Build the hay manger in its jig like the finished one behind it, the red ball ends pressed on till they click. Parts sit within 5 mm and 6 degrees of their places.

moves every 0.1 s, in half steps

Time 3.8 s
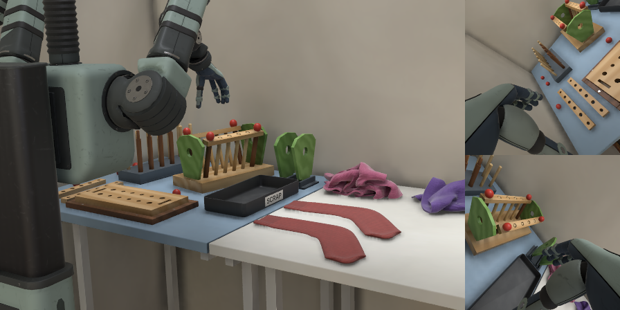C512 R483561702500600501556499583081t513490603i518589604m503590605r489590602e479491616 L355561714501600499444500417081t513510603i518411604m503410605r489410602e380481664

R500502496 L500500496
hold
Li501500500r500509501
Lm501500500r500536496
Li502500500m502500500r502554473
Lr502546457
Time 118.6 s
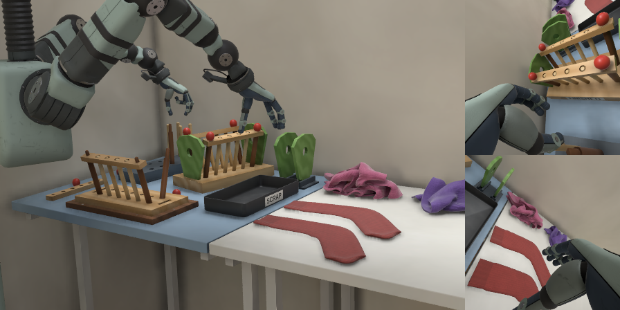C512 R514570645500600500588500548081t513490603i518589604m503590605r489590602e457493578 L452581794498600496400498500037t512485604i520436605m505435605r492466555e381512749

L497520582507474497500
L497532548506484498500
L499540513504494499500
L499526496502498499500
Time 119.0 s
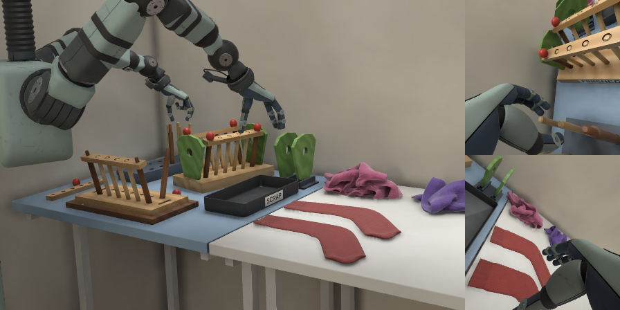C512 R514570645500600500588500548081t513490603i518589604m503590605r489590602e457493578 L452588807500600499401499487037t512485604i520436605m505435605r492466555e383522752

hold
L498500494
hold
hold
hold
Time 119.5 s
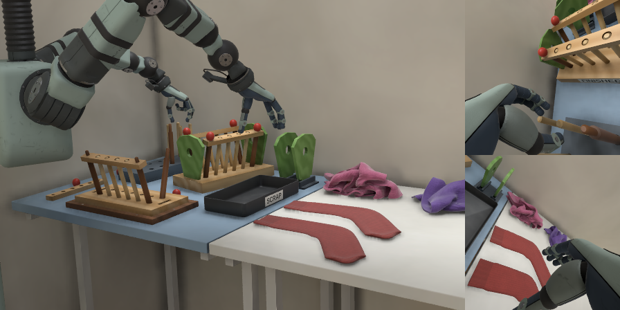C512 R514570645500600500588500548081t513490603i518589604m503590605r489590602e457493578 L452589807500600499401500486037t512485604i520436605m505435605r492466555e383522752

hold
L497498493
L496498491
hold
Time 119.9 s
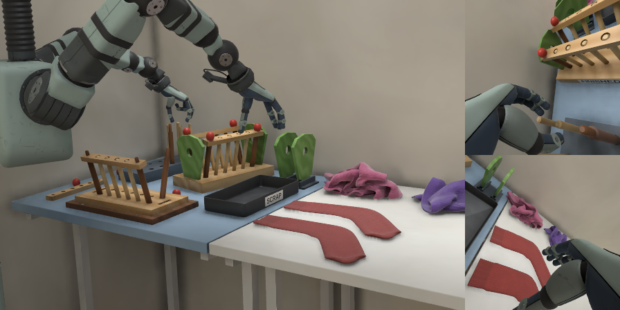C512 R514570645500600500588500548081t513490603i518589604m503590605r489590602e457493578 L452589806500600499401500487037t512485604i520436605m505435605r492466555e383522752

hold
hold
L500518496499500498500t500497500i500503500m500503500
L501536497t500495500i500505500m500504500
L499544498m500504500
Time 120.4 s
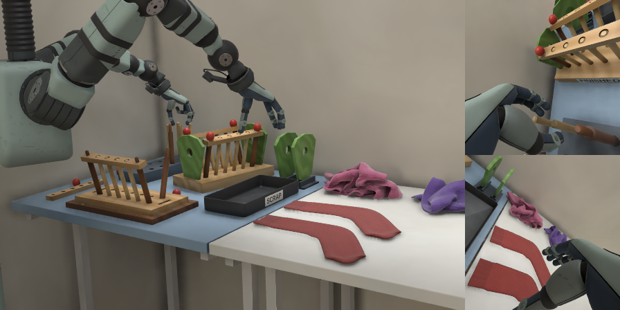C512 R514570644500600500588500548081t513490603i518589604m503590605r489590602e457493578 L453592806500600499401500487033t512483604i520438605m505438605r492466555e383524753

L497540497502500499500t500496500i500505500m500504500
L496524495t500497500i500505500m500504500
Lt500497500i500505500m500504500
Lt500497500i500505500m500504500
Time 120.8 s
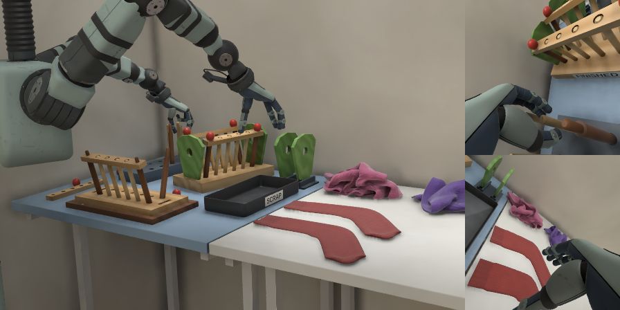C512 R514570645500600500588500548081t513490603i518589604m503590605r489590602e457493578 L452598807501600499401501487023t512479604i520444605m505442605r492466555e384527753

Lt500496500i500505500m500504500
Lt500496500i500505500m500504500
Lt500496500i500505500m500504500
Lt500496500i500505500m500504500
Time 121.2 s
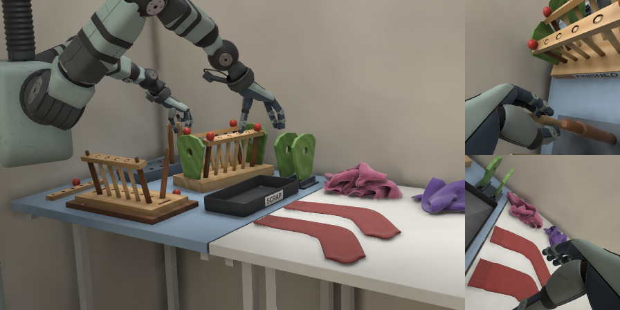C512 R514570645500600500588500548081t513490603i518589604m503590605r489590602e457493578 L452598807501600499401501487014t513475604i520450605m505447605r492466555e384527753

Lt500496500i500506500m500504500
Lt500496500i500506500m500504500
Lt500496500i500505499m500504500
Lt500498500m500504500
